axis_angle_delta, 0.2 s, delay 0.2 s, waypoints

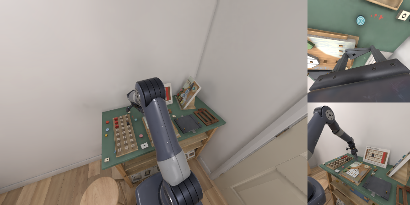R 617 0 72, 15 -27 -95, 87 49 0, 71. Base. Camera 21 124 702, 71 -27 -65, -35 -94 0

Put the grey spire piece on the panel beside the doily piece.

position: -3.4 -6.2 0.0; rotation: 0.00 0.00 -1.00 16.9; gripper: 6.1
base: 0.0 0.0 0.0
